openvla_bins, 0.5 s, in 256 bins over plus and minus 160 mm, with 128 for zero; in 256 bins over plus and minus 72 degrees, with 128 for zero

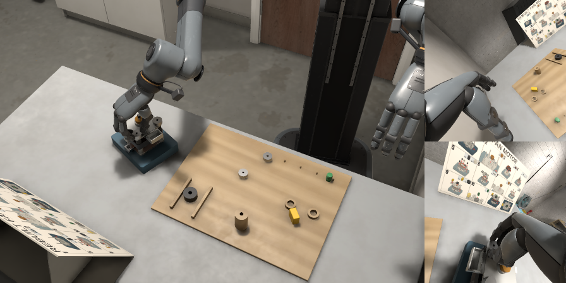R -194 -25 1225, 3 63 77, -91 34 -24, 15, tips 15 30 123, 25 62 124, 6 61 124, -14 43 57. L 356 -29 946, 3 64 77, 56 -65 52, 96, tips 17 13 122, 29 -106 123, 6 -107 125, -18 -107 121. Base. Camera 1038, -3 -64 -77

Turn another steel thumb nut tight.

128 128 128 128 128 128 47 118 102 139 129 142 133 128 139 132 128 128 128 128 128 128 128 128 128 255 128 128 128 128 128 128 128 128 128 128 128 128 128 128 128
